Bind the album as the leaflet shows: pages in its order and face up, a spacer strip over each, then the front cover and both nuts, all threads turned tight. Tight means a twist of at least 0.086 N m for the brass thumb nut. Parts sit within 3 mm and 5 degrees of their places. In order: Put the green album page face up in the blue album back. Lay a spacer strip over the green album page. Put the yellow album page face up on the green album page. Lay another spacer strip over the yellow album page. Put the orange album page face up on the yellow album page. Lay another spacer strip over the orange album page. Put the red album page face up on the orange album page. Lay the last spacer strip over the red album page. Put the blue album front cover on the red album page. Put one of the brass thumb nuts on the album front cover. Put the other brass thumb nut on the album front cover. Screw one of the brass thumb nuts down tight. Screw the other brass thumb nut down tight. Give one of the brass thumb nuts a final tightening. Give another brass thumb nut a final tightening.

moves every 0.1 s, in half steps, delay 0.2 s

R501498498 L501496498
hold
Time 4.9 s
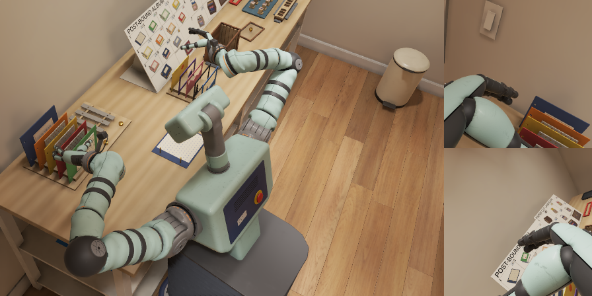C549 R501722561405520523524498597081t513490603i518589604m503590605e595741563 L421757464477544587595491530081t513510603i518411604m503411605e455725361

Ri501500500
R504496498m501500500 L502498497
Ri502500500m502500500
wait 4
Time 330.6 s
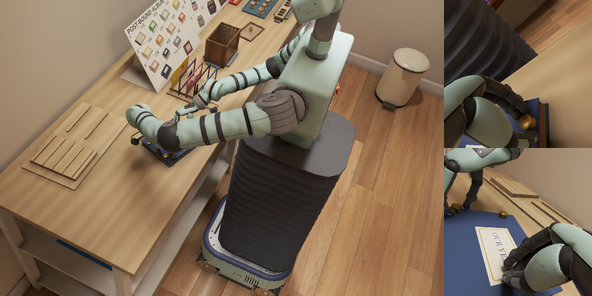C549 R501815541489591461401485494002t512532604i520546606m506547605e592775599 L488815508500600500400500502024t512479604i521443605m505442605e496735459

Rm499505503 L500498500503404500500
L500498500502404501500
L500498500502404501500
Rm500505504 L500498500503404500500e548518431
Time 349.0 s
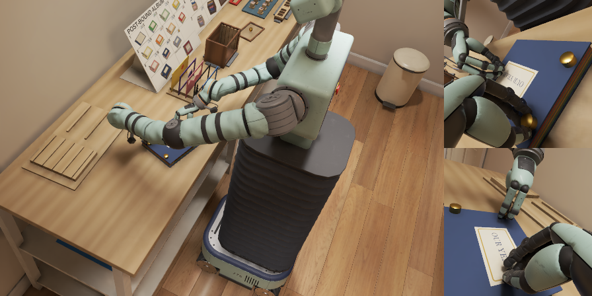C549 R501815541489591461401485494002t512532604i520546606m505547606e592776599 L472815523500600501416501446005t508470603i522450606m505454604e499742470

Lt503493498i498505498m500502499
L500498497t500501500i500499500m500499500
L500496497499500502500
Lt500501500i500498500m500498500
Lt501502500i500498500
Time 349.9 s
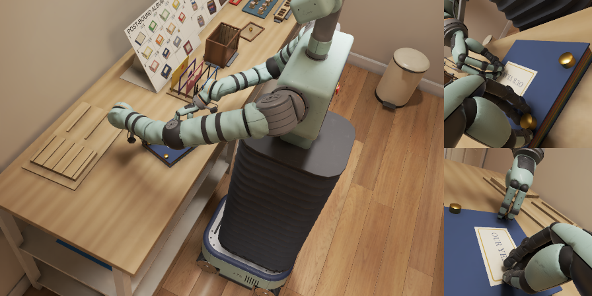C549 R501815541489591461401485494002t512532604i520546606m505547606e592776599 L471815523500600500416500446015t508474604i522445606m505449605e499742469

L500500500500498500500t502501501i499501500m500498501
L500500500498470499500
L502498501500436500500m500501500
L502498501502420501500t501500500
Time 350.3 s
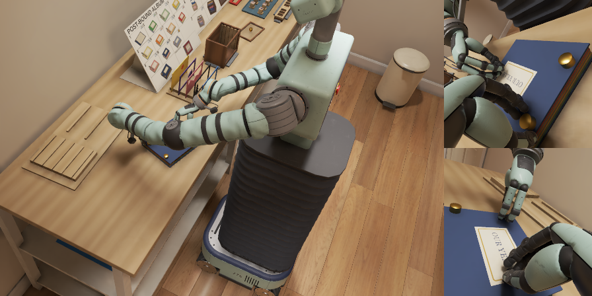C549 R501815541489591461401485494002t512532604i520546606m506547605e592776599 L471815523500600500418500443024t511478604i521442605m505441605e499742469

Rm499507504 L500498497502414501500
L500498500503414500500
L500496503503416500500
L500496503503444500500
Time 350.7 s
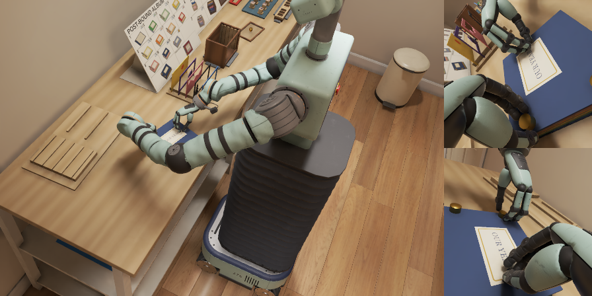C549 R501815541489591461401485494002t512532604i520546606m505547605e592776599 L471815522499600499466499406023t512478605i520443605m505442605e503746451

L502498501503478500500
Rm500507504
L499498502
hold
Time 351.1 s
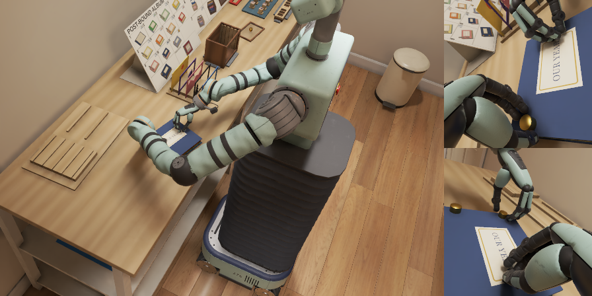C549 R501815541489591461401485494002t512532604i520546606m505547605e592776599 L472815523500600500498500400023t512478604i520443605m505442605e507749442

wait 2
L502498501t500497500i500503500m500502500
Lt500495500i500505500m500504500
L502498501i500505500m500504500
Lt500495500i500505500m500505500
Lt500501500i500505500m500505500
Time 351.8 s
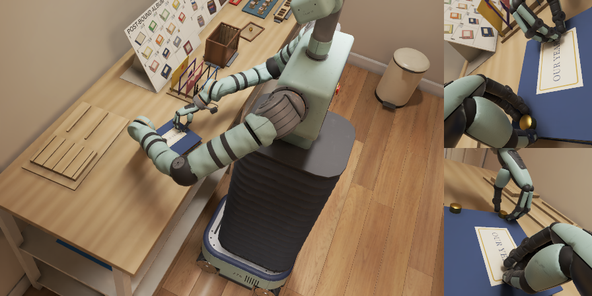C549 R501815541489591461401485494002t512532604i520546606m505547605e592776599 L472815523500600500498500400018t513476605i520446605m505445605e507749442

Rm500507505 Lt500501500i500506500m500505500
Li500501500m500505500
Lt501495499i499503499m500501500
Lt502485496i498506498m500504498
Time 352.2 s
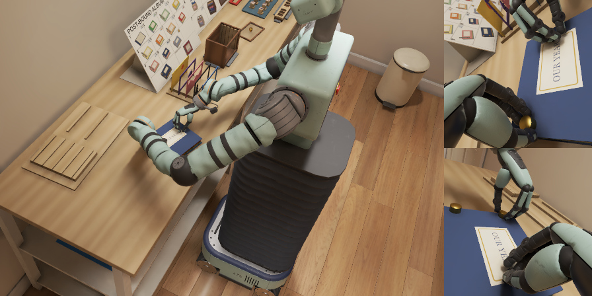C549 R501815541489591461401485494002t512532604i520546606m505547605e592776599 L472815523500600500498500400013t512476605i521450606m505451606e507749442

L500498500t502481494i498509497m500506497
Lm500506496
Li498510496m499507496
L500498503499506502500m499507497
L500498503497534500500
Rm501507504 L499498502498566499500
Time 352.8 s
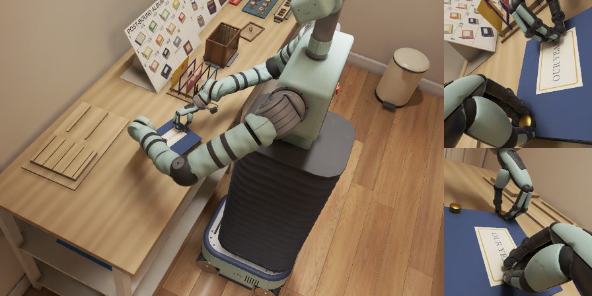C549 R501815541489591461401485494002t512532604i520546606m505546605e592776599 L472815523500600500498500400010t513473604i520451606m506451605e507749442

L499498502500580500500t501482494
L499498502500576500500t500480493i498511496m500507497
Rm500507504 L500496500500546500500t499478491i498513495m500507496
L500496500500516500500t499477491i498514495
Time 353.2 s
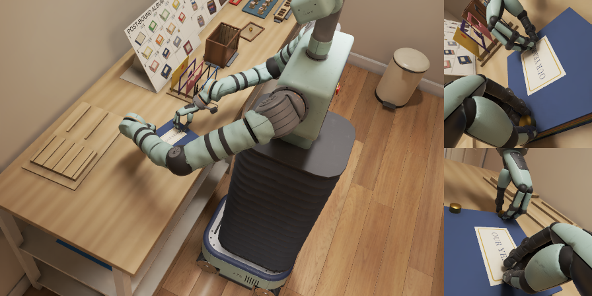C549 R501815541489591461401485494002t512532604i520546606m506547605e592776599 L472815523500600500458500409010t514473604i520450606m505452605e503746451

Lt499479492m500505497
Rm499508504 Lt499477491m500506497
L503496500497506500500
L503498500497532500500
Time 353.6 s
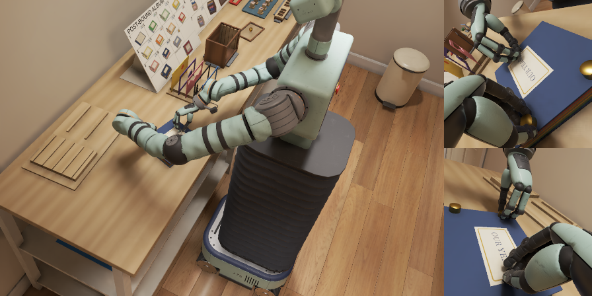C549 R501815541489591461401485494002t512532604i520546606m506546605e592776599 L472815523500600501440501420009t514473605i521450606m505453604e501744457

L501498498499554502500
L500498500499540502500
Rm500507505
Rt501499501
